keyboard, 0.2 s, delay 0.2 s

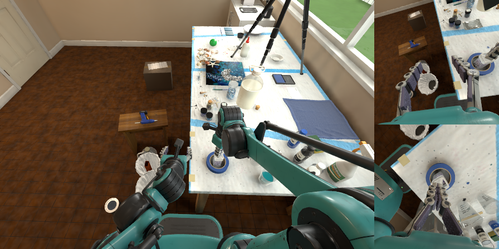R 141 666 359, 0 100 0, 73 0 69, 0. L -40 596 337, 2 64 76, 100 0 -3, 78. Camera 787, 0 78 62, 100 0 0

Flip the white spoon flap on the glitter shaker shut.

R> d5 f4 w6
